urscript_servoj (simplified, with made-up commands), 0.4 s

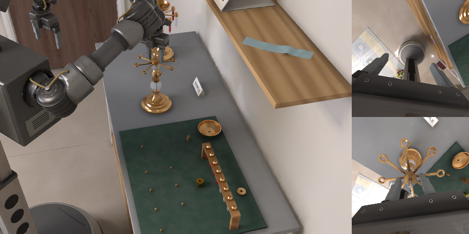R joints 115 15 -125 72 -70 30 -44, 635 -217 265, 2 0 -100, 15 -99 0, 47. L joints 135 20 -102 130 -64 34 -157, 368 120 364, 0 0 -100, 0 -100 0, 110. Torso joints 763. Base. Camera -570 -1138 1312, 61 41 -68, 57 -82 1
right: servoj([2.0069, 0.2640, -2.1851, 1.2545, -1.2144, 0.5315, -0.7607])
right: rq_move(146)
left: servoj([2.3527, 0.3530, -1.7815, 2.2678, -1.1248, 0.5995, -2.7367])
left: rq_move(0)
set_torso([0.763])
set_base([0.000, 0.000, 0.0000])

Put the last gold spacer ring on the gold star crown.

right: servoj([2.1062, 0.2971, -2.2120, 1.2551, -1.2705, 0.6101, -0.8013])
left: servoj([2.3529, 0.3497, -1.7816, 2.2633, -1.1256, 0.6014, -2.7382])
set_base([0.000, 0.000, 0.0002])
